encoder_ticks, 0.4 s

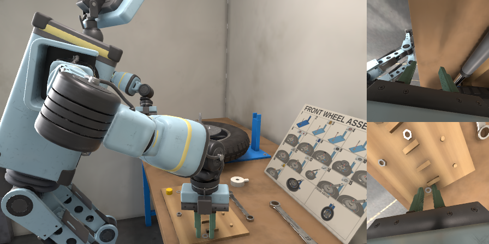R joints 101 86 -105 116 75 -64 145, 352 -454 21, 0 0 -100, 93 -36 0, 21. L joints 88 90 -88 123 100 -61 -76, 317 359 70, -9 -40 -91, 98 -19 -1, 57. Torso joints 418. Base. Camera 158 -994 449, 25 94 -25, 97 -26 -2
3192,3027,857,3372,2896,1317,3696,21,3048,3072,1050,3449,3191,1349,1186,57,418,0,0,2048

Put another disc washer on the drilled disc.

3190,3028,857,3370,2897,1319,3694,17,3048,3071,1051,3449,3191,1349,1186,57,418,0,0,2048
